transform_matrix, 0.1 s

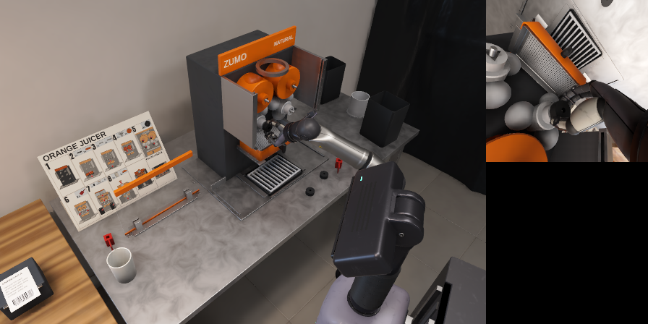R 537 -458 1018, 96 -28 0, 2 6 -100, 26, tips 14 17 104, 21 56 105, 6 56 105, -9 36 47. Base. Camera 74 436 1775, 40 -62 -68, -85 -53 0
matrix: -0.283 0.017 0.959 0.537 -0.957 0.060 -0.284 -0.458 -0.063 -0.998 -0.001 1.018; gripper: 0.026; thumb: 0.014 0.017 0.104; index: 0.021 0.056 0.105; middle: 0.006 0.056 0.105; ring: -0.009 0.036 0.047
base: 0.000 0.000 0.000

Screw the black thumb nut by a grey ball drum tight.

matrix: -0.224 0.167 0.960 0.537 -0.767 0.577 -0.279 -0.456 -0.601 -0.799 -0.001 1.018; gripper: 0.012; thumb: 0.017 0.045 0.094; index: 0.018 0.042 0.101; middle: 0.005 0.042 0.099
